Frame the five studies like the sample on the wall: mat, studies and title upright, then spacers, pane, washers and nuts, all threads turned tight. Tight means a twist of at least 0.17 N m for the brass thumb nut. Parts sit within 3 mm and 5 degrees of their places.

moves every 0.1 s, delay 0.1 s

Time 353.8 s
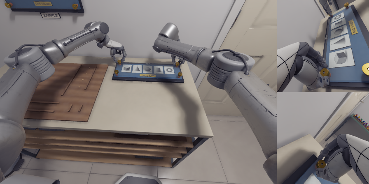C548 R563614416500600500597500523021t516532634i526569636m506569635r489545562e572560327 L467614422501600500408500460021t515468634i525432634m507431635r489455562e408560333

Rm500503499 Lt500501500i500499500
Rt500498500
R501499498500496500500 L500498499500495500500m500499500
R501499498500486500500i500502500r500499503 L500498499500485501500t500501500m500499500r500500501
R502499497500474500500t500499500m500501501r500499506 L500499498500474501500i500499500r500500502
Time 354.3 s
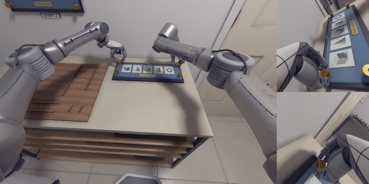C548 R562614417501600500597499525027t515529634i526573636m506572634r489545562e573560327 L467614422501600499410500457025t515470634i525430634m507428635r489456562e408560333

R502499497500463500500r500499506e547498488 L501500497500463501500t500502500i500498500m500499500r500501505
R502500498500455501500r500499505 L502500497501456500500i500498501r500501506e489515493
R501499498500450501500i500499499r500500504 L502499498501450500500t500502501i500498501r500501505e501526496
R501499498500447501500 L502499499501447500500r500500504
R502499499500446501500 L502499499501446500500
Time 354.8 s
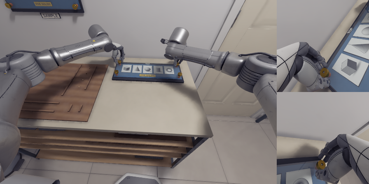C548 R562614416501600500559499581029t515528634i526574636m506573635r489543570e597558320 L466614422500600499458499409029t515472634i525427635m507427635r489457569e400564330

R502499499500446501500 L501499499501446501500
R502499499500449501500e518491489 L501499499500449501500
R502498499501453502500t500499500i500501500 L501499499500452501500t500499500e548503515
R502497500500455502500t500503500i500498500m500496500 L500499499500454502500t501495500i500504500m500503500
R501497500500457501500t501504500i500496500m500495500 L500499499499455502500t501494500i500505500m500504500
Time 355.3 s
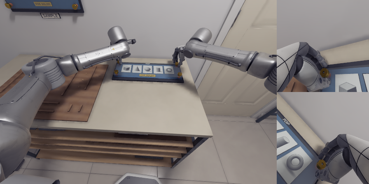C548 R563615416501600500469501595029t515528634i526573635m506573635r489544571e611554313 L467614422502600500549500413029t515472634i525427635m507427635r489457571e416570334

R500498500500458501500 L501500498499458501500i500505500m500504500
R499498500500464501500t501503500i500496500m500495500 L501500497499464501500t501496500i500504500m500505500
R498498498500474501500t500503500i500501500 L500500497499474502500t500497499i500501499m500501499
R498498498500497500500t500500501 L500499497499496501500t501492497i499504498m499504498r500500498
R499498498500518499500t500504499i499499500m500499499r500500499e513494494 L500499497499518501500t501486495i499506498m499506497r500500497e480500498
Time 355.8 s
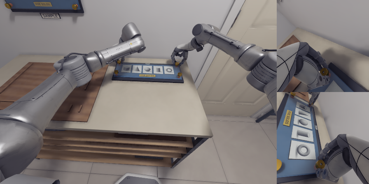C548 R563614416499600500416499555020t515532634i526569635m506567635r489544571e600556318 L467614422500600501593500463020t516467635i526432636m507430636r489457571e440570338

R500498497500532499500t501511497i499494499m500497498r500500497 L499498497500533500500t501487496i499507498m499508497r500500497
R499498497500539500500t501515495i499492498m500494497 L498498497500539500500t501488496r500500497
R498499497501543501500t501512496m500493497r500500497e514507491 L498498498500542500500t500488497i499508498r500500497
R497498498501545500500t501513496i499492498m500491497r500500497e504524494 L498498498500545499500t500488497r500500497
R497498498501548500500t501512497r500500497 L498498499499548499500t500487496i499507498r500499497
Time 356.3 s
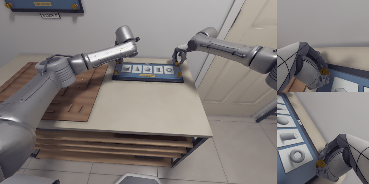C548 R563614416500600499457501590017t516535633i526569635m507567635r489544568e610553313 L467614422499600501560501420017t516465633i525433635m506431635r489456566e420570335

R497498499501551500500t500512497r500500497 L498498499499551499500t500487496r500499497e461492488
R497498499501553500500t500512497r500501497 L498499499500554499500t500487496r500499497
R497498499501554499500t501513496r500501497 L498498499500555498500t500487496r500499497
R497498500501554499500t501513496r500501497e449505524 L499498500500554498500t500487496
R497498500500552499500t501513496m500493497 L499498500500551498500t500487496r500499499e502481505
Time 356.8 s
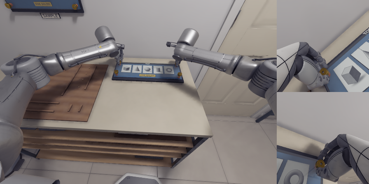C548 R563614416499600500547501588017t516534634i526568635m507566635r489545563e601561318 L467614421499600499470499404017t516465634i525433635m506431635r489455562e401566330

R498498500500548499500t500511497i499495499m500495498e439497521 L499498501500548499500t500489497i499505499m500505499r500499499
R498498500500540499500t500504499i500498499m500498499 L500498501500540499500t500496499i500502500m500502500r500499500
R498498500500532498500t500501500i500501500m500501500r500500501 L501497500500531498500t500499500i500499500m500499500r500501501
R498498500500519499500t500499500 L501498500500519498500t500501500r500501501
R499498499i500501500 Li500499500m500498500
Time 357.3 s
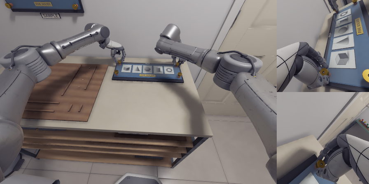C548 R563614417500600500596500529019t516533634i526568635m507567635r489545562e575560327 L466614422500600500412500453018t516466634i526433635m506431635r489454561e406560333

Rt500499500i500501500m500499500 Li500499500m500498500
R500498498501499499500t500498500i500503500m500501499 L502498499500499500500t500501500i500497500m500497500
R499498499501491499500t499496500i500504500m500503499 L501498499500491501500t500502499i500497500m500497500
R500499499500480500500t500497500i500503500m500503499 L500499499500480501500t500502499m500499500
R501499498500468500500i500501500e541498491 L500499498500468500500
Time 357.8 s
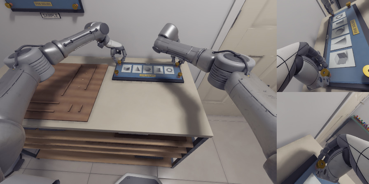C548 R562614417501600500596499528025t515530634i526572635m507571636r489545562e575560326 L467614422500600500411500454025t515469634i526429635m506428635r489455561e407560333

R502499497500459500500 L501499497500459500500t500502500i500499500r500501504e485511491
R502499497500454501500r500499501 L502498497501453500500t500502501i500498500m500499501r500501506
R502499498500451501500m500501500r500499504 L502499498501450500500r500501506
R502499499500449501500t500499500i500501500r500499506 L502500499501449500500m501499500r500501506
R502499499500449501500r500499506e533494483 L502500499500449501500
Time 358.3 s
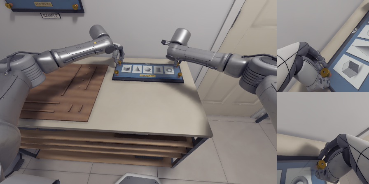C548 R562614416501600500552499585028t515529634i526573635m507572635r489544564e599559319 L466613422500600499466500406029t515472634i526427635m506427635r489456567e400564330

R502499499500449501500m500501500r500499505 L502499500500449501500r500500503
R502498499500449502500i499500500 L501498500500449501500
R502498499500452502500e503489499 L501500499500451501500e549501515
R501497500500455501500 L500499499500454502500
R501497500501460501500 L500498498500459502500
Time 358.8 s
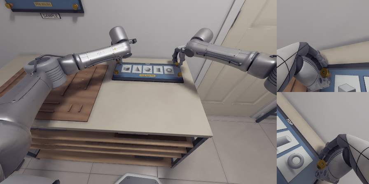C548 R563615416501600499463501593030t515528634i525574635m507574635r489543571e610554313 L467614422502600500554499416029t515472634i526427635m507426635r489456571e417569335

R499497500501467501500 L500499498499466501500
R499498499500476501500 L500500498499476501500
R499498498500487500500 L500499497499488501500
R499499498
hold
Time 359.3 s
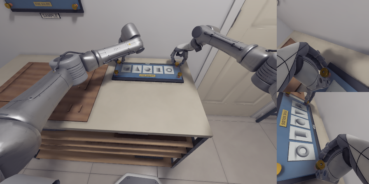C548 R563614416499600501422499562030t515528634i525573635m507574635r489543571e603555317 L467614422500600500589500455029t515472634i526427635m507426635r489456571e435568338

hold
hold
hold
R499498499 L499499499
L498499500
hold
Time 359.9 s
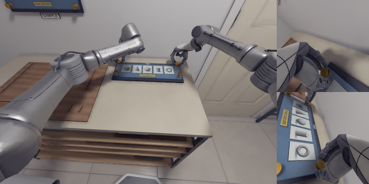C548 R563614417500600500421500562030t515528634i525573635m507574635r489543571e603555317 L467614422500600500589500455029t515472634i526427635m507426635r489456571e435568338

hold
L500499498
Rt500501500m500499500 Lt500498500i500501500
R499498497t501504500i500497500m500496500 Lt501495500i500504500m500504500
R500498496i500496500 Lt501495500i500505500
Rt501504500m500495500 Lt501495500i500505500m500504500
Rt501503500i500496500m500495500 Li500505500m500504500
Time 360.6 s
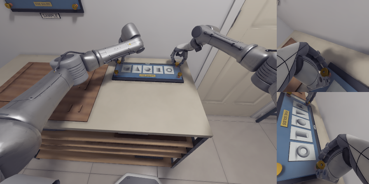C548 R563614416500600501421500562024t515531634i525571635m507571635r489543571e604555317 L467614422500600500589500455022t515468634i526430635m507429635r489456571e435568338

Rt500503500i500496500m500499500 Lt500499500i500501500m499500500
R499499498t500501500i501500500 Lt500493498i499503499m500503499r500500499
Rt500507498i500498499m500497498r500501499 Lt501487496i499505498m500505498r500500497
Rt501510497i499497499m500494498r500500497 Lt501485495i499507498m500506498
R499499498500501500500t501510497i499496499 Lt501484494i499508497m499507497r500500497
R499499499500514500500t501516495i499493498m499491497r500500497 L499499499500513500500t502476491i498512496m499511495r500500497e486497499
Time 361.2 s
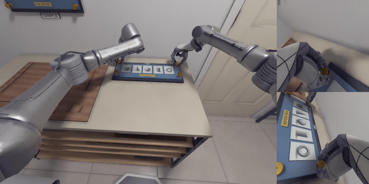C548 R563614416500600501421500562019t516534634i526568635m507569635r489544570e604555317 L467614422500600500589500455017t516465634i526432635m507431635r489456569e435568338

R500499499500531500500t501518494i499492497m499490496r500500497 L498499499500530500500t502474489i498513495m499512494r500500497
R499498497500540500500t502520493i499491497m499490496r500500497 L498499498500540500500t503473489i498514495m500513495r500500497
R498499498500542500500t502522492i498489496m500488495r500500497e508511493 L498499499500544499500t502473489m500512495r500499497
R498499498501543500500t502524491i498487496m500486494r500501497e500523497 L498498499500544499500t502473490r500499497
R499498499502531500500t502526490m500485494r500501497 L498498499501531499500t502473489r500499497
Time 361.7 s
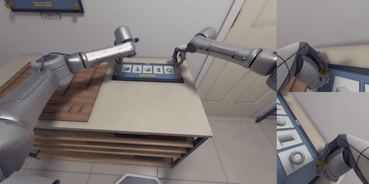C548 R563614416500600499463501593016t516536633i526568635m506568635r489543565e611554313 L467614422499600500555500416015t516464634i526433635m506433634r489456564e418568336

R499498499501514500500t502525490i498487496 Lt502473489i497513496
Rt502524491m499486494r500501498 L499498499500503499500t502473489m500511496r500499498
Rt501517494i498491497m500489495 Lt502473489
Rt500517494m500490496r500501499 Lt502473489r500498499
R499498499500501500500t500517494r499502499 L499499500501501500500t502473489
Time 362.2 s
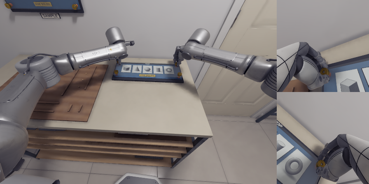C548 R563614416500600500490500600016t516535633i526567635m506568635r489545561e610558313 L466614422500600500530500405016t516464634i526433635m506432635r489454561e410567333

R499498498500514500500t500518494 L499499500500515500500t502473489
R499499498500531500500t500518494 L499499499500532500500t502473489e480493494
R498499499500542500500t501520493i498490497m499488495 L498499499500542499500t502473489
R498498499500543500500t501523491i498488496m499486494 L498499500500544499500t502473489
R499498498500530499500t501526490i498487496m499485494 L499498500501531499500t502473489i498514495
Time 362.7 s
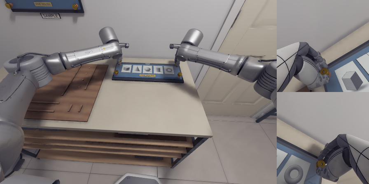C548 R563614416499600500527500596016t516535633i526567635m507568635r488547560e605560315 L466614422499600500493500400016t516464634i526433635m506433635r489453560e403565331

R500498498500513499500t501526490m500485493 L499498500501513499500t502473489
R500498498t501525490 Lt502473489
Rt501525490 Lt502473489
R500498498500501500500t501525490i497487495 L500498500500502500500t502473489
R500499499500515500500t501525490 L500498499500516500500t502473489
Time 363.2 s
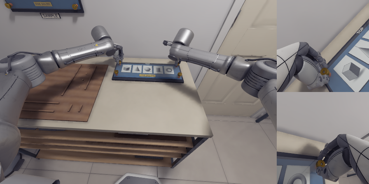C548 R562614416500600501552500585016t516536633i526567635m507568635r488547560e600562318 L466614422500600500467500406016t516465634i526433635m506433635r489453560e399564329

R500499499500532500500t501525490e465500515 L500499499500533500500t502473489
R499498499500541500500t501525490 L499499500500542500500t501473489m500511495
R499498499500543499500t501526490 L499499500500543499500t501473489
R499498498499530499500t501526490 L502498499500531499500t501474490i497516495
R500498497500513499500t501526490 Lt501477491i497516495m500506497
